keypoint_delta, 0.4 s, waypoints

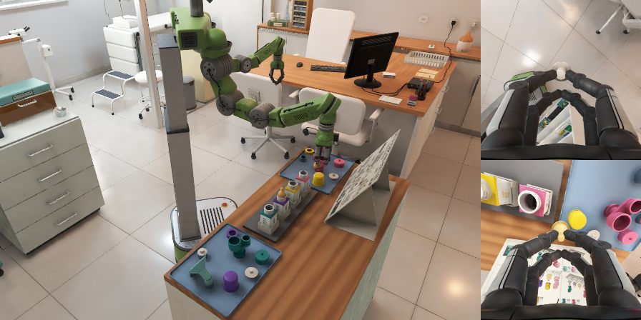R 335 794 1209, 2 100 -1, 36 0 93, 5, tips 18 -10 146, 18 11 146, -18 6 146, -18 -5 146. L 236 831 2244, 0 100 0, 100 0 -3, 11, tips 19 13 146, 18 -13 146, -18 -4 146, -18 7 146. Base. Camera 952, 0 55 84, 100 1 0

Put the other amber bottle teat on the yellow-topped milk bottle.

R422485416496500507499500494t500509496i500485494m500487494r500513493 L500500500489500500510500500t500490496i501514495m500515493r500487494 B500500500
